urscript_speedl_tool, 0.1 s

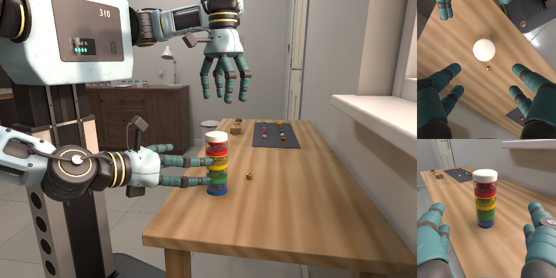R -52 199 523, 72 19 66, 68 0 -74, 112, tips 19 -66 131, 19 66 131, -19 66 131, -19 -66 131. L 33 70 604, 1 100 0, -50 0 87, 70, tips 19 43 131, 19 -43 131, -19 -43 131, -19 43 131. Base. Camera 1077, 0 27 96, 100 2 0

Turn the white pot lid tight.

halt
